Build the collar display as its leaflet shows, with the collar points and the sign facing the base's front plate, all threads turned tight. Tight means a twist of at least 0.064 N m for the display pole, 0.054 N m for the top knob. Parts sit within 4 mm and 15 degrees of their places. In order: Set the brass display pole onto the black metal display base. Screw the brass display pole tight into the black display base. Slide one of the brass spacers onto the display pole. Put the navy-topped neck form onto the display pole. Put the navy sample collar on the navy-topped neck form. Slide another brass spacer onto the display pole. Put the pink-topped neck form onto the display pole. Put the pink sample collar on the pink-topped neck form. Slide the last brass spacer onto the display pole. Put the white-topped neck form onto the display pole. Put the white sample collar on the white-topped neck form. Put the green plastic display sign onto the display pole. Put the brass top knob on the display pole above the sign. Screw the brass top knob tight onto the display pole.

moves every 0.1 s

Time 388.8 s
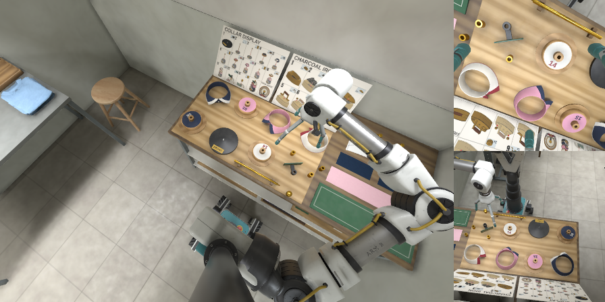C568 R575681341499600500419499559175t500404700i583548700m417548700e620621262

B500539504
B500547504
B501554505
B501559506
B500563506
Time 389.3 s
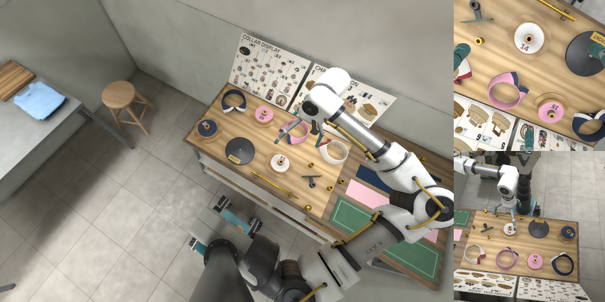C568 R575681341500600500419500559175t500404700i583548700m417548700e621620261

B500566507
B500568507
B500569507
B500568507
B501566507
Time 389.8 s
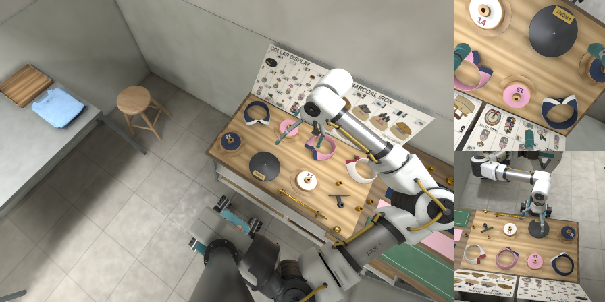C568 R576681340500600500419500559175t500404700i583548700m417548700e621621261

B501563506
B500558505
B500552505
B500544505
B500536504
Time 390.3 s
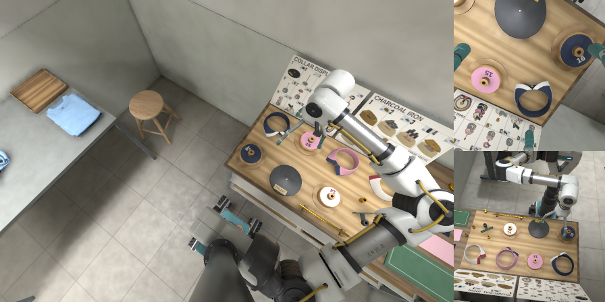C569 R578680339500600500419500559175t500404700i583548700m417548700e624621259

B500527503
B500518502
B500508501
hold
hold
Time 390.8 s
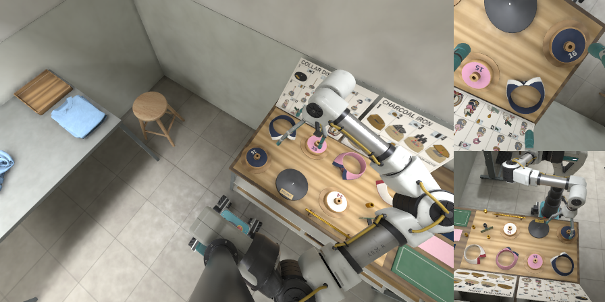C569 R578680339500600500419500559175t500404700i583548700m417548700e624621259

R506505488500495500500t500504500i496498500m504498500 B500500500
R510511479500490500500t500510500i492495500m508495500
R517519466500483500500t500512500i490494500m510494500
R522524457500478500500t500511500i490495500m510495500
R526528451500475500500t500511500i490495500m510495500e529523450
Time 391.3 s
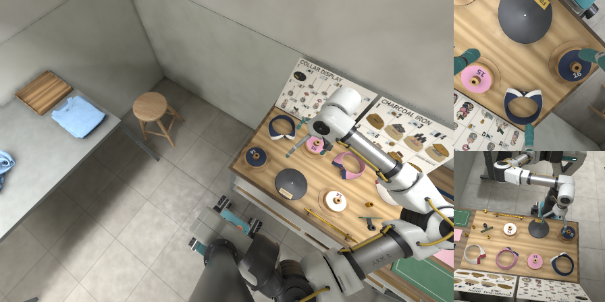C568 R584688327500600500409500540149t500419700i570541700m430541700e629626251

R528529448500474500500t500511500i491495500m509495500
R528529447500474500500t500511500i491494500m509494500
R527529448500474500500t500511500i491494500m509494500
R528529448499474500500t500511500i491494500m509494500
R528529448499474500500t500511500i490495500m510495500
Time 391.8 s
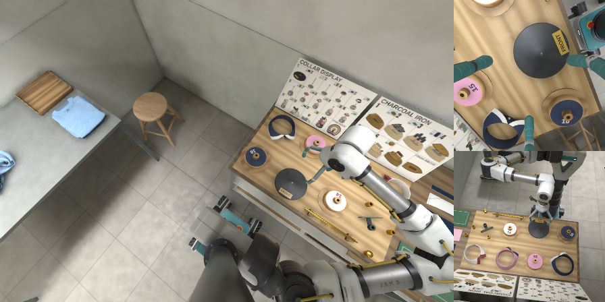C568 R595700307499600501400499506117t500436700i557532700m443532700e639637227

R528529447499474500500t500511500i490495500m510495500
R528529448500474500500t500511500i490495500m510495500e503521434
R528529448500474500500t500511500i490494500m510494500e499519431
R528529448499474500500t500512500i490494500m510494500e495518432
R528530448499474500500t500512500i490494500m510494500e490516434
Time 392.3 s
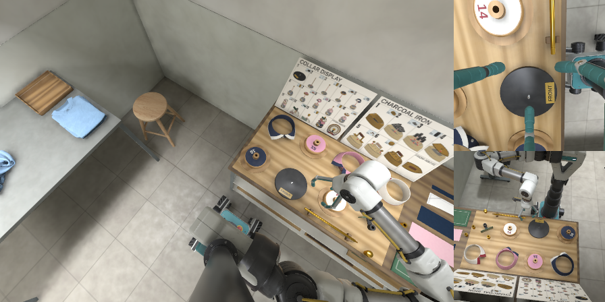C568 R609714282498600500407498463077t500457700i539523700m461523700e639646199

R529529448499474500500t500512500i490494500m510494500
R528529447500474500500t500512500i490494500m510494500
R528529448500474500500t500511500i489494500m511494500
R528529449500474500500t500506500i495497500m505497500
R526527452499475500500t500503500i495497500m505497500
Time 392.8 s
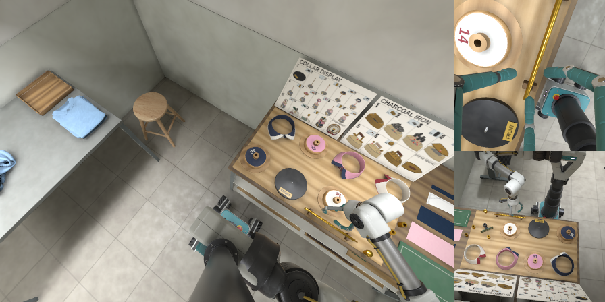C568 R622728260497600499428498431045t500473700i526515700m474515700e631652172

R522522459499479499500t500505499i495497499m505497499
R516516469499484499500t500510497i488493496m512493496
R509509482t500499500i499499500m501499500
R503503493500496500500t500496501
hold
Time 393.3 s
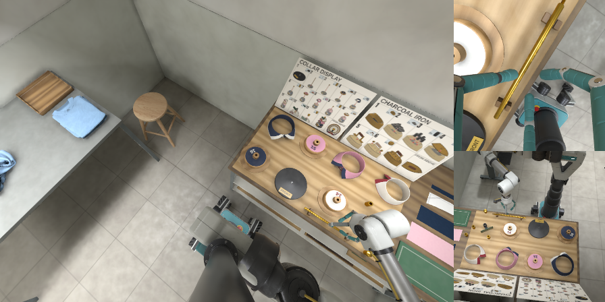C568 R627734250498600498441497419036t500475699i521512699m479512699e625653161

hold
Ri501501500
hold
hold
R498498500
R497497500
hold
R498498500
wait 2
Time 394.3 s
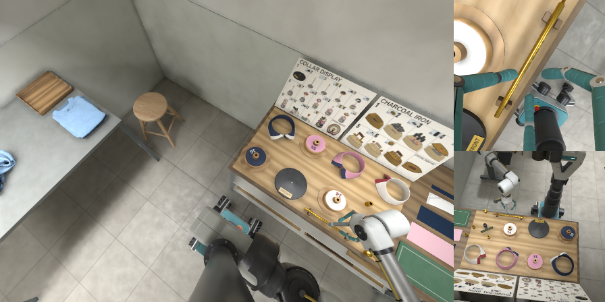C568 R627733250498600498442497419039t500474699i523513700m478513700e625652160

R498508501
R498517501
R498527502499500500500
R498531502
R497529501
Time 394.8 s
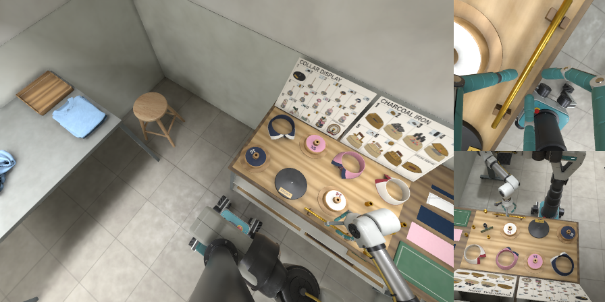C568 R627743251498600497442496419039t500474699i523513700m478513700e626653163

R497525500
R498520499
R498517500
R499511500
hold
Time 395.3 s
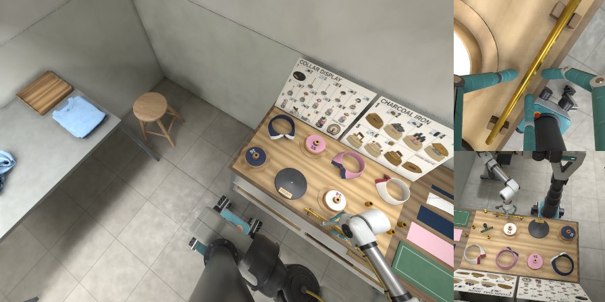C568 R627751251498600497442496419039t500474699i523513700m478513700e627655164

hold
hold
R498498500t500503500i497498500m503499500
R498497500t500508500i493496500m507496500
Rt500512500i490494500m511494500
Rt500501500i498499500m502499500
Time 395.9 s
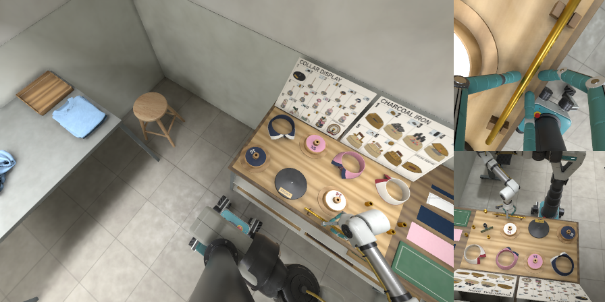C568 R626751251498600497442496419028t500480699i518511700m483510700e627655164

Rt500505498i492496497m507496497
Rt500512496i485491494m514491494
Rt500519494i478487491m522487491
Ri485490494m516489494
Ri488491495
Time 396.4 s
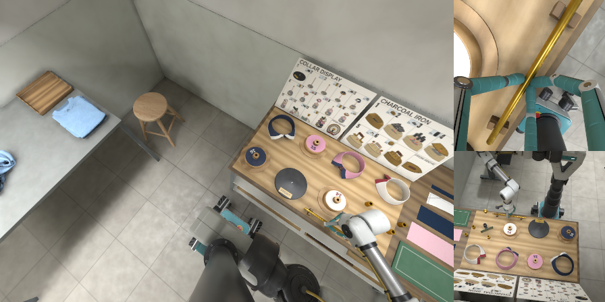C568 R627751251498600497442496419006t500486698i505505696m496505696e627655164

Rm512490495
R499497499m512490494
R499495499
R499490500
R498487500
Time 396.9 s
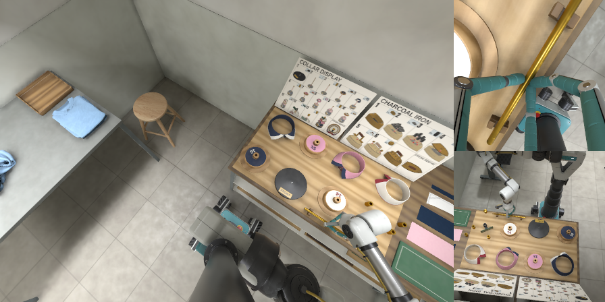C568 R626750251498600497442496419005t500486698i504505696m496505697e627655164

R498488500
hold
hold
hold
R500486502500499500500
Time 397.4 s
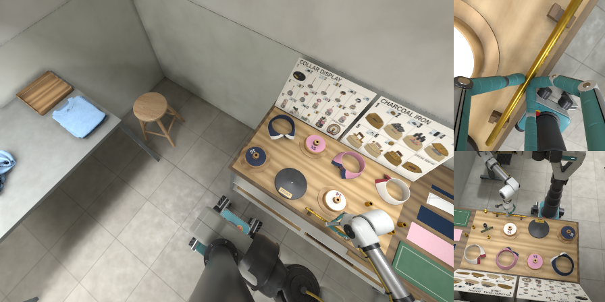C568 R626747251498600497442496419005t500487698i504505696m496505697e626654163

R501474506499498499500
R502465520497492495500
R501465536495486491500
R502468550494480486500e528498561
R502470558494477483500e527496570
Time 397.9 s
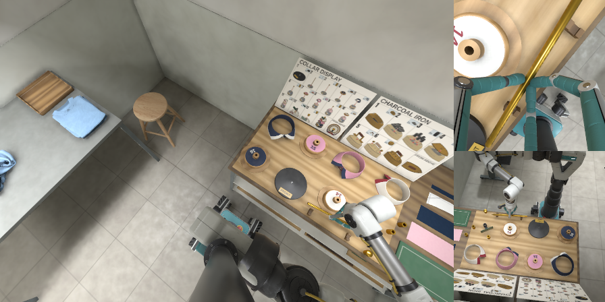C568 R628736259505600494451497413005t500487698i504505696m496505697e633654176

R502472560494475482500
R501473560495475481500
R500475560497474481500
R498475560499474481500
R496477559500474481500
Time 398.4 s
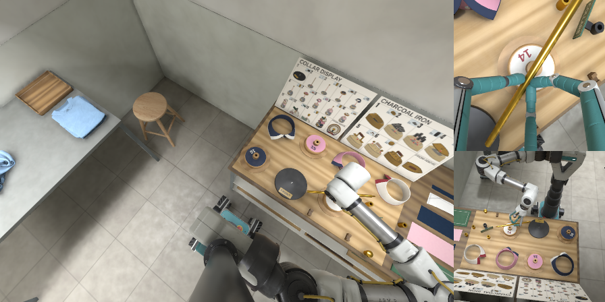C568 R631725284534594493486498401005t500487698i504505696m495505697e640652206

R494478559502474480500
R492480559503474480500
R490480559505474480500
R488481558506474481500e496498532
R487483556507473481500e496498525
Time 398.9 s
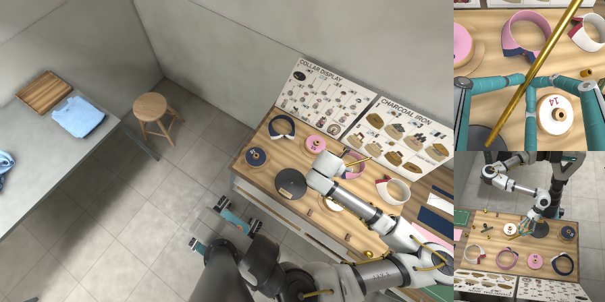C568 R631714314560578517528500404005t500487698i504505696m495505697e639651227

R483484552509472481500
R480486546511471481500
R476489532513470481500
R472493517515469482500
R466497496517469483500
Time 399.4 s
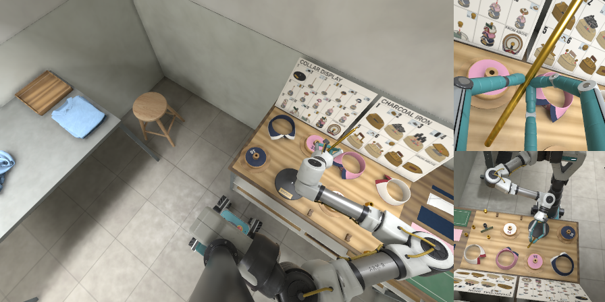C568 R623708334563554555566500425005t500487698i504505696m495505697e639654230

R462500478518470485500
R459503462518472487500
R459505453518474490500
R459506448517475492500e490522408
R459507447517476493500e483519404
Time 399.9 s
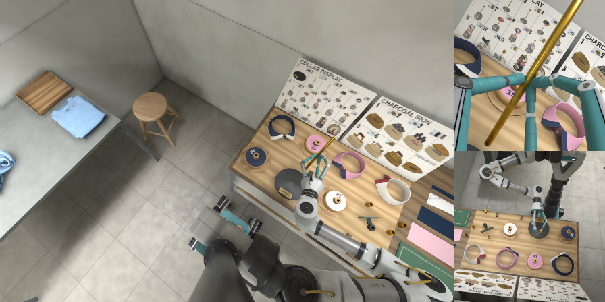C568 R607708324544527586589500454005t500487698i504505696m495505697e639665201

R461507447517477494500e477510409
R463508450516478495500e477498424
R470508459513481496500e481491444
R477507470509485498500e486489462
R486503484505491499500e491493478
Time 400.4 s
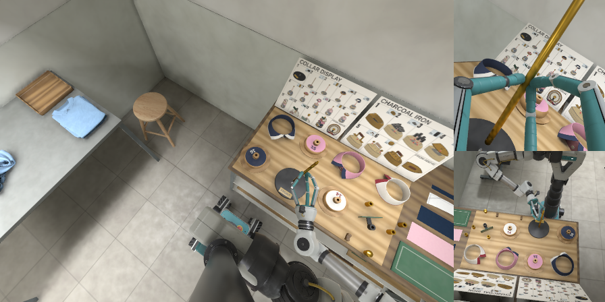C568 R589710304514503599599500486005t500487698i504505696m495505697e631667174

R493500493
hold
hold
hold
R499500501502500499500
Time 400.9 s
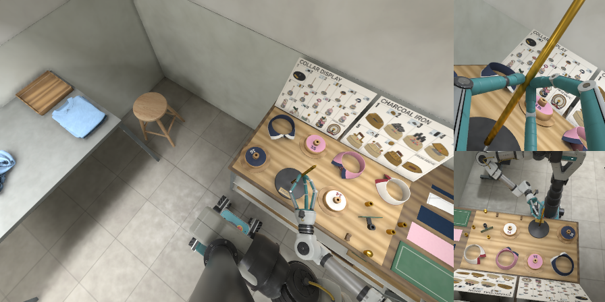C568 R587711302510501599599500490005t500487698i504505696m495505697e630666171

R499503500503500498500
R499505500503500498500
R498505500503500498500
hold
R498501500
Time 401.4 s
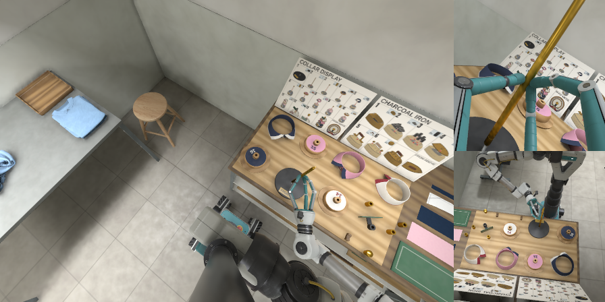C568 R588712302510497599599498490005t500487698i504505696m495505697e631668174

hold
hold
hold
R499499499
hold
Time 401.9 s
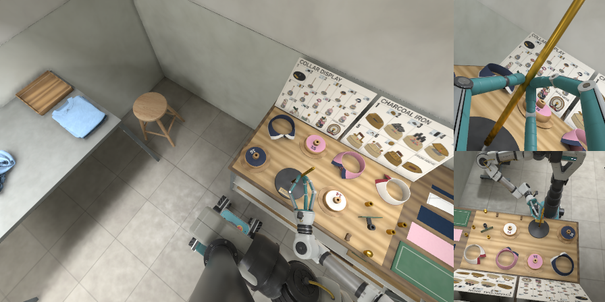C568 R588713302510496599599498490005t500487698i504505696m495505697e631669174

R499499498
hold
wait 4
R498498501
R497498501
hold
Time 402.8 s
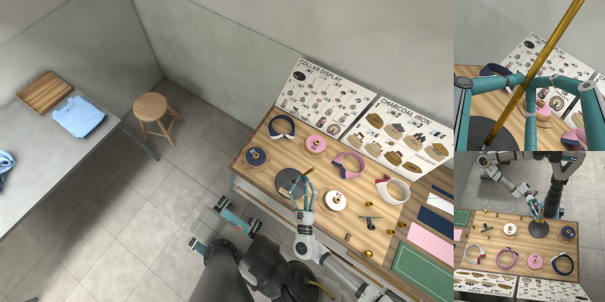C568 R588713302510497599599498490005t500487698i504505696m495505697e631668174

hold
hold
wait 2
R499501500
R499503500
R499505500
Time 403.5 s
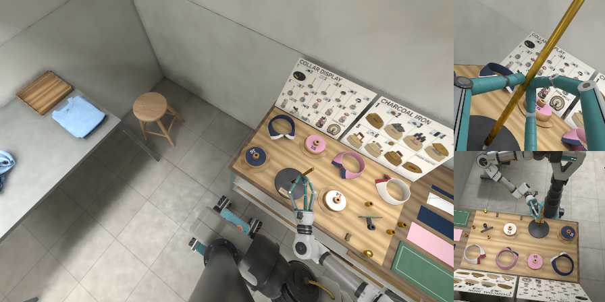C568 R588714302510497599599498490005t500487698i504505696m495505697e631669174

R498505500
R498505500
R498506500
hold
hold
